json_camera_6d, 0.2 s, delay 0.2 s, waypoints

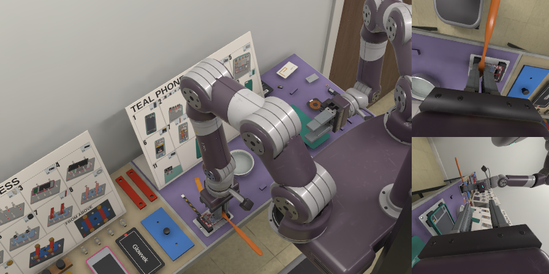R 290 -14 1561, -77 54 -34, -5 -59 -81, 40. L 39 199 1542, 3 58 81, -77 53 -35, 12. Base. Camera 1401, -4 -59 -81
{"right": {"position": [0.290, -0.014, 1.561], "rotation": [0.635, 0.604, -0.482, -0.051, -0.589, -0.806], "gripper": 0.040}, "left": {"position": [0.039, 0.199, 1.542], "rotation": [0.632, 0.616, -0.470, -0.774, 0.528, -0.349], "gripper": 0.012}, "base": [0.000, 0.000, 0.000]}

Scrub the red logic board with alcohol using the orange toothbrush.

{"right": {"position": [0.289, -0.014, 1.562], "rotation": [0.634, 0.607, -0.479, -0.048, -0.588, -0.807], "gripper": 0.040}, "left": {"position": [0.026, 0.195, 1.548], "rotation": [0.631, 0.608, -0.481, -0.775, 0.529, -0.347], "gripper": 0.000}, "base": [0.001, 0.000, 0.000]}
